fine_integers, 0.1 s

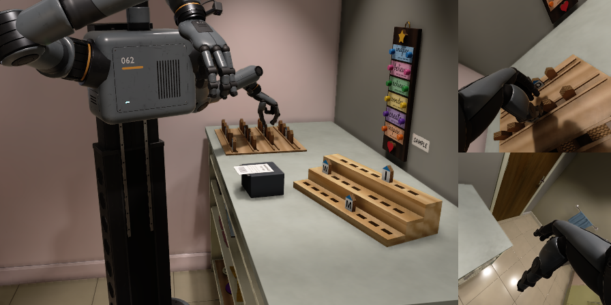R 505 -21 1240, 0 0 -100, 100 0 0, 96, tips 17 -13 122, 29 106 123, 6 107 125, -18 107 121. L -261 686 911, 0 0 -100, -39 -92 0, 21, tips 17 -28 123, 25 -66 125, 6 -66 125, -13 -40 66. Base. Camera 1330 -487 1400, -81 50 -30, 52 85 -1
50472,-2062,123993,22211,22212,-2,9600,1683,-1270,12194,2906,10595,12350,560,10699,12462,-1797,10678,12109,-26123,68556,91144,30753,-6307,11,2147,1694,-2772,12330,2522,-6576,12466,560,-6563,12466,-1312,-4031,6636,0,0,0

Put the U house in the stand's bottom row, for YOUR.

50523,-2048,123957,22211,22213,-4,9600,1682,-1267,12194,2905,10594,12350,560,10698,12462,-1797,10676,12109,-25184,68262,89017,30874,-6189,-18,2114,1699,-2870,12329,2513,-6430,12465,560,-6416,12465,-1328,-4023,6585,0,0,-3
